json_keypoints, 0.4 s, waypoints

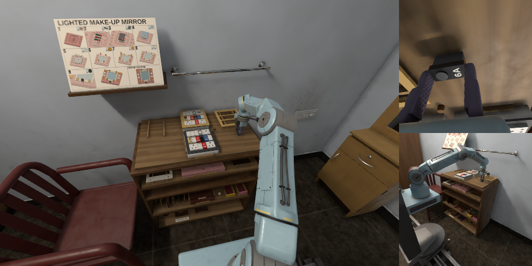R 702 -213 836, 0 0 -100, -100 -1 0, 44. Base. Head -11 40. Camera 24 169 1436, 76 -14 -64, -19 -98 0
{"arm": {"points": [701.9, -212.7, 955.9, 733.8, -212.2, 835.9, 670.2, -212.8, 835.9]}, "base": [0.0, 0.0, 0.000], "head": [-0.186, 0.694]}

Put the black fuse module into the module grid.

{"arm": {"points": [672.4, -66.6, 1014.1, 700.3, -66.1, 894.1, 645.1, -66.7, 894.0]}, "head": [-0.189, 0.694]}
